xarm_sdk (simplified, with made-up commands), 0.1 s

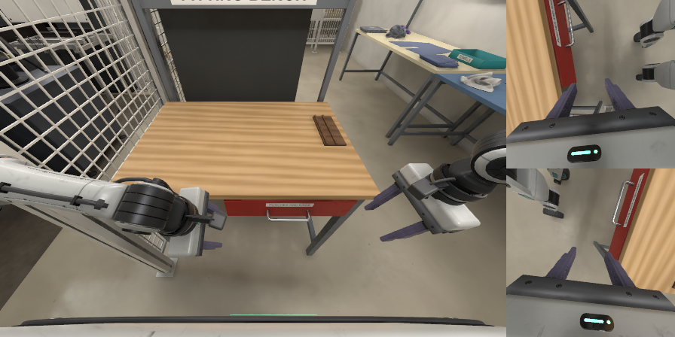R 334 -327 952, 8 10 -99, 99 9 8, 70. L 331 98 909, 25 -21 -94, -97 0 -26, 70. Base. Head 0 49. Camera 148 0 1372, 66 0 -75, 0 -100 0
right.set_servo_cartesian([333.8, -327.3, 951.9, 175.1, -5.3, 95.5])
right.set_gripper_position(467)
left.set_servo_cartesian([331.2, 98.0, 909.5, -164.8, -11.7, -93.1])
left.set_gripper_position(463)
base.move(0.0, 0.0, 0.0)
head.move(0.0, 48.7)

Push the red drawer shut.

finish()
